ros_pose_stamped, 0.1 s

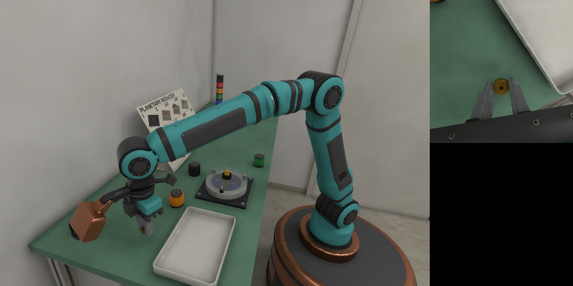R 622 588 45, 0 0 -100, -94 33 0, 24. Camera 281 969 537, 32 -85 -42, -93 -37 4
pose: {position: {x: 0.6223, y: 0.5881, z: 0.0449}, orientation: {x: 0.578, y: -0.816, z: 0.001, w: 0.001}}
gripper: {position: 0.0239}

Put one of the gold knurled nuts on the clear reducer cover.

pose: {position: {x: 0.6215, y: 0.5855, z: 0.0560}, orientation: {x: 0.574, y: -0.819, z: 0.001, w: 0.001}}
gripper: {position: 0.0001}
